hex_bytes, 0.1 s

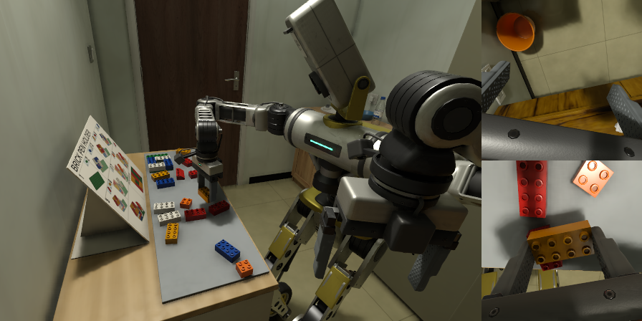R -81 460 702, 0 100 -1, -60 1 80, 62. L 177 256 229, 0 100 0, 100 0 -10, 110. Base. Camera 1331, 3 43 90, 100 -6 0

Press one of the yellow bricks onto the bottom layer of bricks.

7F99127E57FF7F171485F800800800800800800000800800800
